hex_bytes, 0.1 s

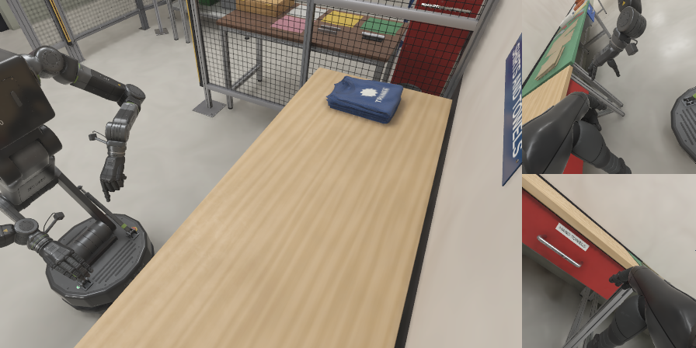R -629 1017 525, 43 87 -23, 77 -49 -41, 96, tips 15 -12 123, 21 104 125, 4 106 125, -13 107 121, -28 103 103. L -562 907 803, -1 100 0, 22 0 98, 71, tips 15 12 123, 15 -105 124, 6 -44 74, -10 -40 66, -21 -39 60. Base. Camera 1761, 0 72 69, 100 0 0

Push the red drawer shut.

done
